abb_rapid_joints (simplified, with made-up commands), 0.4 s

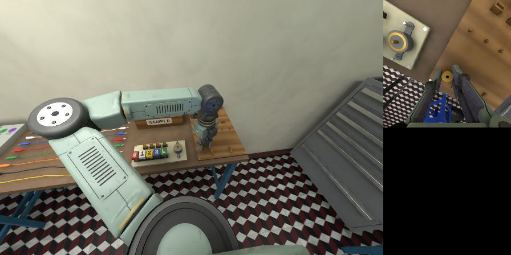R joints -50 105 83 131 74 86 -112, 566 -104 40, 0 1 -100, 52 -85 0, 23. Torso joints 595. Base. Head -7 47. Camera 235 -9 517, 68 -8 -73, -12 -99 0
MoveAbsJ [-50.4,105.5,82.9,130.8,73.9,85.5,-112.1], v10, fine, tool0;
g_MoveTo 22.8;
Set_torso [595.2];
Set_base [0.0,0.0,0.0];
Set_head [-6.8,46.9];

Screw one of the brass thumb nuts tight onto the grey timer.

MoveAbsJ [-54.4,108.1,78.0,130.7,68.8,87.2,-118.1], v100, fine, tool0;
g_MoveTo 13.2;
Set_base [-0.1,0.2,0.0];
Set_head [-6.8,46.8];
